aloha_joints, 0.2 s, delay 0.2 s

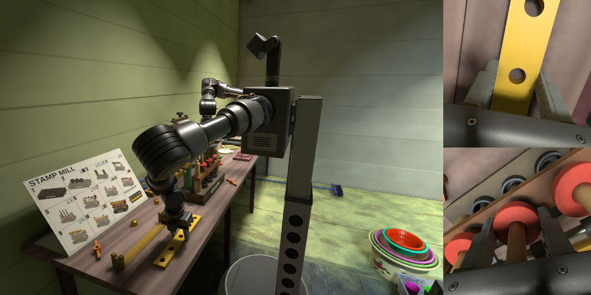R joints 102 -4 -109 117 -67 2 49, 364 1 182, 1 0 -100, 32 95 0, 48. L joints 75 74 -122 121 -42 -16 38, 296 402 17, 1 -21 -98, -100 -3 0, 44. Torso joints 803. Base. Camera -98 996 591, 34 -89 -29, -93 -36 1
[1.304, 1.289, -2.122, 2.104, -0.727, -0.281, 0.655, 0.40, 1.781, -0.076, -1.901, 2.049, -1.174, 0.027, 0.856, 0.43, 0.803, 0.000, 0.000, 0.000]

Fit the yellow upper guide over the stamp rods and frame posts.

[1.305, 1.289, -2.122, 2.105, -0.729, -0.281, 0.656, 0.28, 1.778, -0.076, -1.903, 2.043, -1.174, 0.032, 0.850, 0.56, 0.803, 0.000, 0.000, 0.000]
